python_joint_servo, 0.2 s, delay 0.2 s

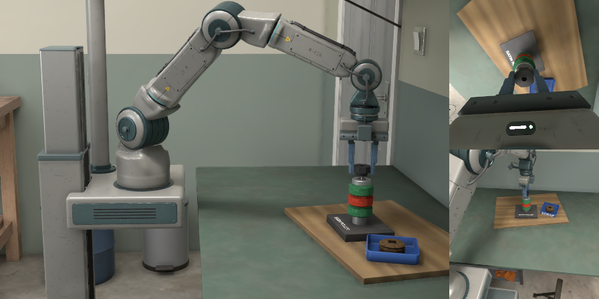R joints 40 39 23 78 -15 65 -93, 599 -253 170, 1 0 -100, 98 -21 0, 38. Torso joints 480. Base. Camera 194 -1747 549, 5 98 -22, 100 -5 0
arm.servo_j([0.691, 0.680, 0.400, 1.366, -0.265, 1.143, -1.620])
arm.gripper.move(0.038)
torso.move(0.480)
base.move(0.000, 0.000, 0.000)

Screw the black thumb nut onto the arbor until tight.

arm.servo_j([0.689, 0.684, 0.398, 1.374, -0.268, 1.130, -1.618])
arm.gripper.move(0.028)
